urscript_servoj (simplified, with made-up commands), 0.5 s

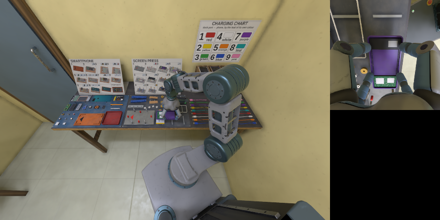R joints 91 -100 17 113 0 50 -100, 403 -112 85, 0 0 -100, -32 95 0, 92, tips 0 -55 157, 56 0 158, 0 56 157, -55 0 158. Torso joints 534. Base. Head -27 52. Camera 7 129 716, 55 -28 -79, -45 -89 0
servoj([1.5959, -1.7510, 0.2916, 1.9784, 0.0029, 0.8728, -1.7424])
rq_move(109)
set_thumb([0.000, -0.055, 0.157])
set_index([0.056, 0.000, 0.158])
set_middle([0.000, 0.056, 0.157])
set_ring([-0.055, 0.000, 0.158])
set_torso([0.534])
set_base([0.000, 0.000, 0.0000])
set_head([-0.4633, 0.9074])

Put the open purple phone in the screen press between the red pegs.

servoj([1.3114, -1.7314, 0.4751, 1.6877, -0.0031, 0.9809, -1.4741])
rq_move(132)
set_thumb([0.000, -0.043, 0.155])
set_index([0.038, 0.000, 0.155])
set_middle([0.000, 0.038, 0.155])
set_ring([-0.037, 0.000, 0.155])
set_base([0.000, 0.000, -0.0002])
